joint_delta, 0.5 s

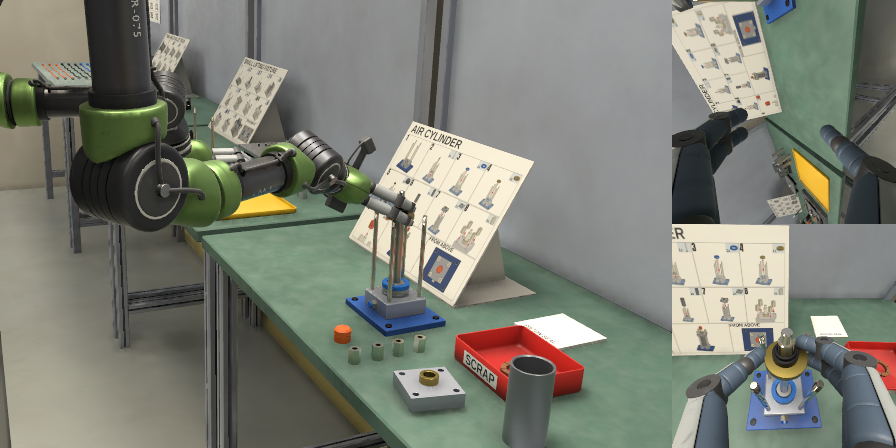R joints -29 -5 96 27 -29 75, 581 9 193, 88 -3 -47, 1 -100 10, 36, tips 0 -28 145, 12 21 145, -12 30 147. L joints -18 -37 129 -21 -83 13, 364 226 188, 82 14 -56, -57 29 -77, 80, tips 0 49 145, 12 -47 147, -12 -48 147. Torso joints 833. Base. Camera -93 -1100 569, 43 85 -30, 90 -44 4

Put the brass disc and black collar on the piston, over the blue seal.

R518506431643524336485t500507499i500501500m500489498 L500500500500500500501t500500500i500500500m500500500 B500500500
